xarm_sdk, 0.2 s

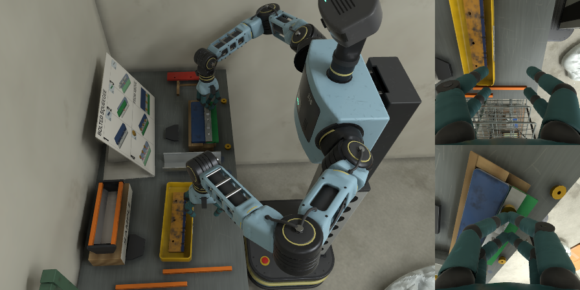R 399 -307 77, -4 7 -100, -88 -47 0, 0, tips 18 -4 130, 19 5 130, -19 5 131, -19 -5 131. L 423 218 175, 0 0 -100, -100 -1 0, 54, tips 19 35 131, 19 -35 131, -19 -35 130, -19 34 131. Base. Camera 412 704 1125, -3 -61 -80, -100 4 1
right.set_servo_cartesian([398.8, -307.1, 76.5, -180.0, 4.8, -61.8])
right.set_gripper_position(0)
right.move_thumb(17.6, -4.2, 130.0)
right.move_index(18.6, 5.4, 130.1)
right.move_middle(-18.6, 5.3, 130.5)
right.move_ring(-18.6, -4.9, 130.7)
left.set_servo_cartesian([423.5, 217.6, 174.5, -179.9, 0.0, -89.6])
left.set_gripper_position(412)
left.move_thumb(18.9, 35.3, 131.2)
left.move_index(18.6, -35.0, 130.7)
left.move_middle(-18.6, -34.5, 130.5)
left.move_ring(-18.6, 34.5, 130.8)
base.move(0.0, 0.0, 0.0)

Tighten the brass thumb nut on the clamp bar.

right.set_servo_cartesian([408.5, -304.5, 70.1, -179.9, 5.5, -100.1])
right.move_thumb(18.2, 12.0, 121.3)
right.move_index(18.6, -19.2, 115.4)
right.move_middle(-18.6, -18.7, 115.5)
right.move_ring(-18.6, 18.5, 116.3)
left.set_servo_cartesian([423.7, 217.0, 174.8, -179.8, 0.0, -89.6])
left.move_thumb(18.9, 34.8, 130.8)
left.move_index(18.6, -34.5, 131.5)
left.move_middle(-18.6, -34.3, 130.5)
left.move_ring(-18.6, 34.0, 130.7)
base.move(0.0, -0.1, 0.0)
